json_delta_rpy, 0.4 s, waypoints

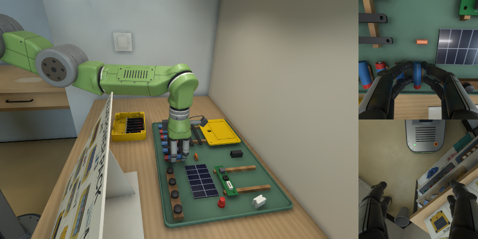R 378 -91 962, 0 0 -100, 0 100 0, 126, tips 18 -74 147, 18 74 147, -18 74 147, -18 -74 147. L 558 477 822, 0 0 -100, 68 -73 0, 14, tips 18 12 148, 18 -18 148, -18 -19 147, -18 19 147. Base. Camera 815 51 1237, -45 75 -49, 84 54 5

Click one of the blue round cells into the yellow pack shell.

{"right": {"position": {"x": -0.5, "y": -0.5, "z": 0.2}, "rotation": {"roll": 0.1, "pitch": -0.1, "yaw": 0.0}}, "left": {"position": {"x": -1.9, "y": -1.3, "z": 2.2}, "rotation": {"roll": 4.6, "pitch": -5.0, "yaw": 0.1}, "grip": 0.00, "thumb": {"thumb_x": -0.1, "thumb_y": -4.3, "thumb_z": -1.5}, "index": {"index_x": 0.0, "index_y": 5.8, "index_z": -1.6}, "middle": {"middle_x": 0.0, "middle_y": 3.6, "middle_z": -0.9}, "ring": {"ring_x": 0.0, "ring_y": -3.2, "ring_z": -0.9}}, "base": {"forward": 0.1, "left": 0.0, "turn_left": 0.0}}
